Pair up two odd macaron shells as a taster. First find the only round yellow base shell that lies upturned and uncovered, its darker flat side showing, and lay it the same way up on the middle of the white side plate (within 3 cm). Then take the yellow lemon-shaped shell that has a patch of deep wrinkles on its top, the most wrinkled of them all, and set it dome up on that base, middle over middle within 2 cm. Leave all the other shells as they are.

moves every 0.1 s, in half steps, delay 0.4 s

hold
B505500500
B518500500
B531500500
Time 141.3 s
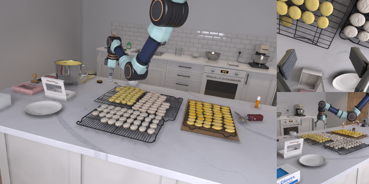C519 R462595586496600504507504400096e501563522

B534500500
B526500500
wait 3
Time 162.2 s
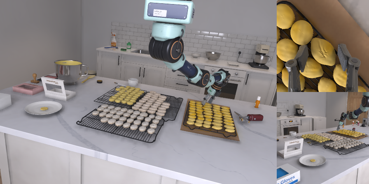C519 R632630613482594529585500553058e587569544

R500480500
R500462500
R500450500
R500448500
R500466500
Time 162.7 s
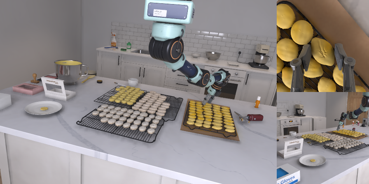C519 R632630613482594529585500553046e587569544

R500490500
hold
hold
R472492513500498500500
R443486526
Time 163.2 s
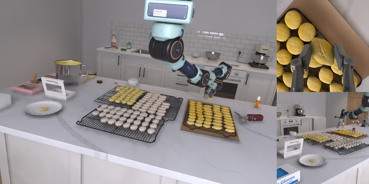C519 R632619613482594529585500553045e587569544

R418486535500496500500
R405486536500494500500
R398488536498494501500
R392492535498494501500
R393496532501494502500
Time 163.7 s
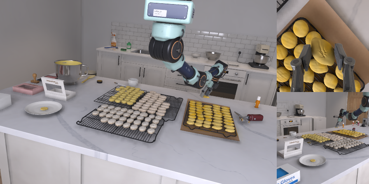C519 R624617617482594529584500554045e584572545

R388500528501494502500
R390500524498494501500
R392500521498494501500
R390500517501494502500
R386502515501494502500
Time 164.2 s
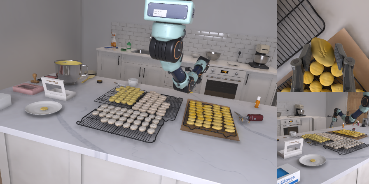C519 R596614627481594528581499559045e570581548

R389502511498494501500
R387500508498494501500
R387500505501494502500
R388502502501494502500
R390500498498494501500
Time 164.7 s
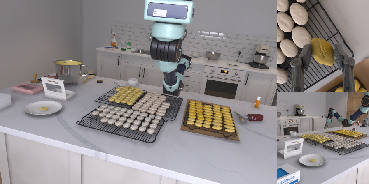C519 R566614632480594526578499563045e555588550

R388500495498494501500
R388500490501494502500
R390500487501494502500
R391500484
R391500481498494501500
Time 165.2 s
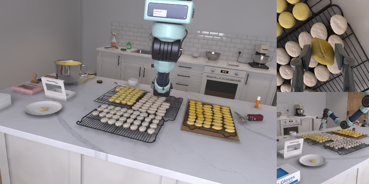C519 R536614632478595525575500566045e540592550

R392500478
R391500477501494502500
R390500472501494502500
R392500467501494502500
R395500465499494503500
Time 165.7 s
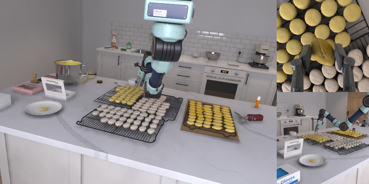C519 R505614629477595524571500570045e526594547

R398500462498494501500
R397498461500494500500
R398500458501494502500
R400500454
R398500451499494503500
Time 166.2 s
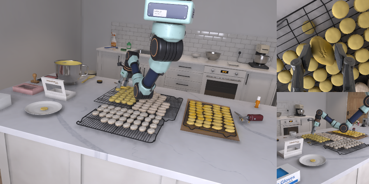C519 R476614620476594523568500573045e513596544

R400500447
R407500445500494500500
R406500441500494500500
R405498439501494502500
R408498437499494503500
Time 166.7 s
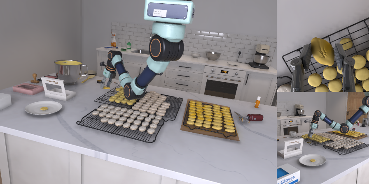C519 R451614610474594522565500576045e501595539

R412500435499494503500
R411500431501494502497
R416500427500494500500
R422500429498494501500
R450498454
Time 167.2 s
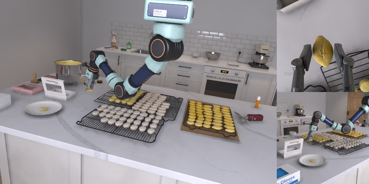C519 R423614592473594521560500580044e489593533

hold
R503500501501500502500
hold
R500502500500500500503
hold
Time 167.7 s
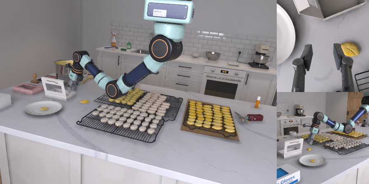C519 R404614576472594520557500582041e478589525

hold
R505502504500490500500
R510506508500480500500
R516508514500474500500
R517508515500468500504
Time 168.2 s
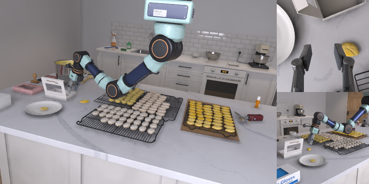C519 R404614577472594520557500582044e479590525

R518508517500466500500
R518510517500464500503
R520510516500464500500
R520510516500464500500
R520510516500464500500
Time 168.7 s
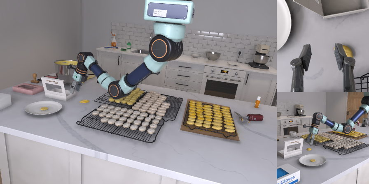C519 R408616580468594513537500593048e481591528

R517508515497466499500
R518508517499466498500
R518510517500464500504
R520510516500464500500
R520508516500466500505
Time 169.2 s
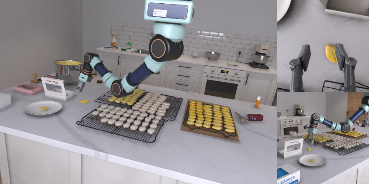C519 R413619584466594502505500600049e485590532

R520508516500466500500
R520510516500464500500
R520508516500466500500
R518508514500468500503
R515506512500474500500
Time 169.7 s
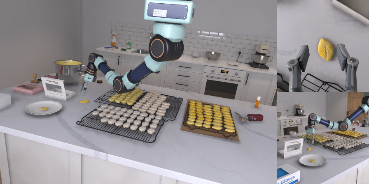C519 R418621588467594490472500596054e486587538

R511506510500482500500
R505502504502490499500
R501500502
hold
R500500500500500500500
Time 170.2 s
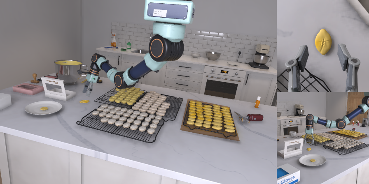C519 R423624592471594481445500584057e487582544

R499504498
R495516496500504500500
R489530493500508500500
R487538491500508500500
R489536493
R494528494500502500500
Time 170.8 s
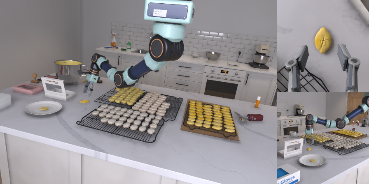C519 R423624592472594481443500582057e486581545

R496520498
R497514499
R497512499
hold
hold
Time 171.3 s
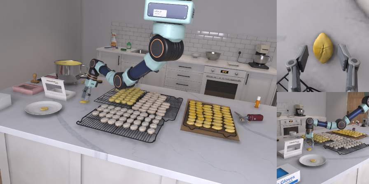C519 R420633590472594482447501585057e486582543

R501500502501502502481
hold
R502500499500500500500
hold
hold
